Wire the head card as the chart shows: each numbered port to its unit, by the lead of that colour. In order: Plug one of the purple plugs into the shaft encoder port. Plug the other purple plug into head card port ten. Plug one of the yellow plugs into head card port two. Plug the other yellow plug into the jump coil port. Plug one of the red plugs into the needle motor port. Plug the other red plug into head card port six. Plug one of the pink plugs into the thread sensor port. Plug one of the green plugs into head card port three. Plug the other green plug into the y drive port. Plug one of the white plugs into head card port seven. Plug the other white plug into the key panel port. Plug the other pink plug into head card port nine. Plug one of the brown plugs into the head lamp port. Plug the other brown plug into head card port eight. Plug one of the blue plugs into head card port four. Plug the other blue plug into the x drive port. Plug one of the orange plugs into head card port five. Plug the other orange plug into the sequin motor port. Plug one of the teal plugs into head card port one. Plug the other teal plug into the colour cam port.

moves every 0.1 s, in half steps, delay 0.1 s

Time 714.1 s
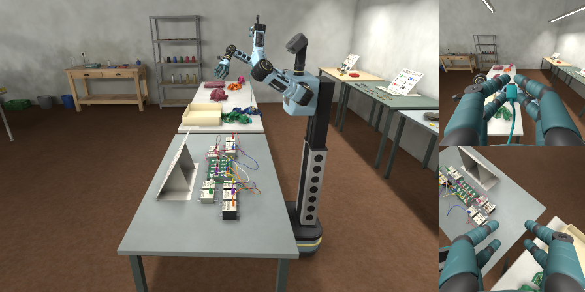C526 R501600769458583462433500575040t519472631i519528631m481528631r481472631e592591790 L563522726505509599600500495004t519510631i519490631m481485632r481515632e559565611

hold
hold
hold
hold
hold
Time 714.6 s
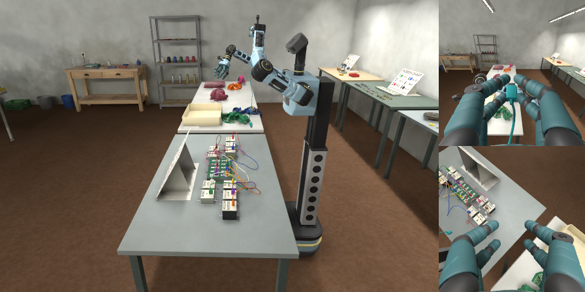C526 R501600769458583462433500575040t519472631i519528631m481528631r481472631e592591790 L563522726505509599600500495004t519510631i519490631m481485632r481515632e559565611

hold
hold
hold
hold
hold
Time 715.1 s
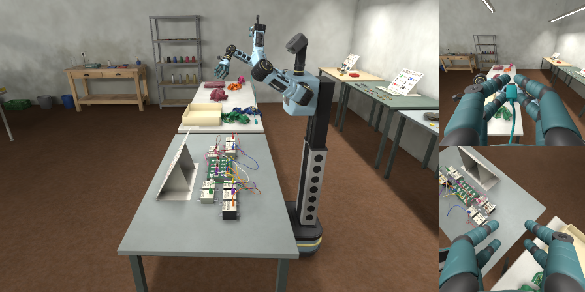C526 R501600769458583462433500575040t519472631i519528631m481528631r481472631e592591790 L563522726505509599600500495004t519510631i519490631m481485632r481515632e559565611

hold
hold
hold
hold
L503502496
